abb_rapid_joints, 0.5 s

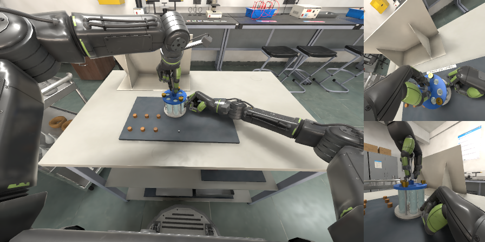R joints 72 40 -91 87 5 16 107, 551 3 876, -2 83 -56, 74 39 55, 0, tips 21 44 81, 17 51 125, 6 43 74, -10 41 66, -22 39 60. L joints 116 17 -104 85 87 -85 88, 540 51 979, -14 -5 -99, -92 -37 15, 11, tips 17 -34 124, 24 -59 126, 6 -61 125, -10 -40 59, -21 -40 53. Torso joints 308. Base. Head 2 48. Camera 100 2 1275, 67 3 -74, 4 -100 0
T_ROB_R: MoveAbsJ [72.4,39.5,-90.7,86.9,5.5,16.4,107.2], vmax, fine, tool0;
T_ROB_R: g_MoveTo 0.0;
T_ROB_R: Set_thumb [21.3,44.3,80.5];
T_ROB_R: Set_index [16.7,50.8,125.3];
T_ROB_R: Set_middle [6.1,43.3,74.0];
T_ROB_R: Set_ring [-9.9,40.6,65.8];
T_ROB_R: Set_little [-22.3,38.6,60.0];
T_ROB_L: MoveAbsJ [115.9,17.0,-104.1,85.0,86.6,-85.3,88.2], vmax, fine, tool0;
T_ROB_L: g_MoveTo 11.4;
T_ROB_L: Set_thumb [16.6,-33.8,124.2];
T_ROB_L: Set_index [23.6,-59.2,125.8];
T_ROB_L: Set_middle [5.9,-61.3,124.9];
T_ROB_L: Set_ring [-9.7,-40.0,59.3];
T_ROB_L: Set_little [-21.1,-39.6,53.2];
Set_torso [308.4];
Set_base [0.0,0.0,0.0];
Set_head [2.3,48.0];

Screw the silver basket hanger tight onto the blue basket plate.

T_ROB_R: MoveAbsJ [72.2,39.4,-91.2,86.5,5.3,16.3,107.2], vmax, fine, tool0;
T_ROB_R: g_MoveTo 0.3;
T_ROB_R: Set_thumb [21.2,44.6,80.5];
T_ROB_R: Set_index [15.8,52.4,125.2];
T_ROB_R: Set_middle [6.1,43.3,73.9];
T_ROB_R: Set_ring [-10.0,39.8,66.3];
T_ROB_R: Set_little [-22.2,38.7,60.6];
T_ROB_L: MoveAbsJ [106.5,27.6,-92.1,83.8,96.8,-69.3,15.8], vmax, fine, tool0;
T_ROB_L: g_MoveTo 0.0;
T_ROB_L: Set_thumb [14.5,-50.1,118.2];
T_ROB_L: Set_index [21.8,-50.5,122.8];
T_ROB_L: Set_middle [5.8,-54.5,122.0];
T_ROB_L: Set_ring [-10.6,-42.0,56.5];
T_ROB_L: Set_little [-21.2,-40.9,51.2];
